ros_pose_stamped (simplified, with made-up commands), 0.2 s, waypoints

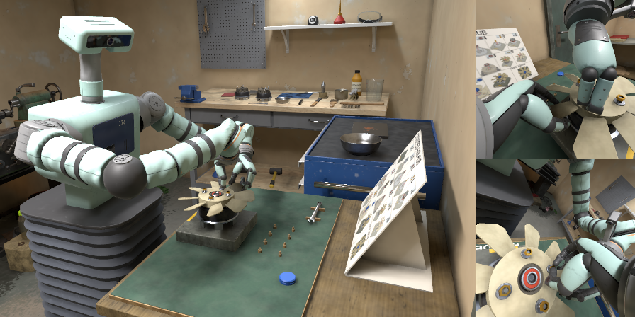R 432 39 140, 0 -1 -100, -53 85 -1, 0, tips 15 30 90, 15 48 92, 5 37 56. L 463 75 120, -26 -59 -76, -92 40 0, 20, tips 13 -16 105, 12 -62 106, 5 -36 62. Base. Camera 885 -912 583, -37 87 -32, 93 37 -4
right_pose: {position: {x: 0.4322, y: 0.0392, z: 0.1395}, orientation: {x: -0.277, y: 0.961, z: -0.004, w: 0.000}}
right_gripper: {position: 0.0003}
right_thumb: {thumb_x: 0.0146, thumb_y: 0.0298, thumb_z: 0.0902}
right_index: {index_x: 0.0152, index_y: 0.0483, index_z: 0.0920}
right_middle: {middle_x: 0.0054, middle_y: 0.0372, middle_z: 0.0563}
left_pose: {position: {x: 0.4632, y: 0.0755, z: 0.1203}, orientation: {x: 0.515, y: -0.785, z: 0.189, w: 0.287}}
left_gripper: {position: 0.0200}
left_thumb: {thumb_x: 0.0128, thumb_y: -0.0165, thumb_z: 0.1047}
left_index: {index_x: 0.0124, index_y: -0.0617, index_z: 0.1058}
left_middle: {middle_x: 0.0054, middle_y: -0.0363, middle_z: 0.0616}
base: {forward: 0.0000, left: 0.0000, turn_left: 0.000}

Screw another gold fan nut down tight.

right_pose: {position: {x: 0.4329, y: 0.0379, z: 0.1381}, orientation: {x: -0.093, y: 0.996, z: -0.001, w: 0.003}}
right_gripper: {position: 0.0000}
right_thumb: {thumb_x: 0.0156, thumb_y: 0.0349, thumb_z: 0.0872}
right_index: {index_x: 0.0164, index_y: 0.0415, index_z: 0.0889}
right_middle: {middle_x: 0.0054, middle_y: 0.0372, middle_z: 0.0543}
left_pose: {position: {x: 0.4631, y: 0.0752, z: 0.1204}, orientation: {x: 0.515, y: -0.785, z: 0.189, w: 0.287}}
left_gripper: {position: 0.0174}
left_thumb: {thumb_x: 0.0128, thumb_y: -0.0175, thumb_z: 0.1047}
left_index: {index_x: 0.0128, index_y: -0.0580, index_z: 0.1048}
left_middle: {middle_x: 0.0053, middle_y: -0.0365, middle_z: 0.0611}
